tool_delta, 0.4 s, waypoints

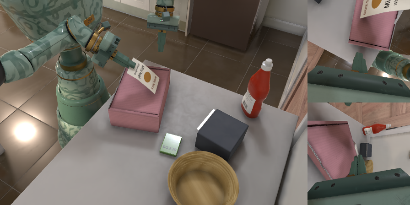R -73 594 704, 84 52 -17, 51 -85 -11, 0. L 29 632 847, -7 94 -33, -98 0 21, 0. Base. Camera 781, 0 74 67, 100 0 0

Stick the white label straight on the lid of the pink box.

R500456513497501500500 L511500503500500499501 B500500500
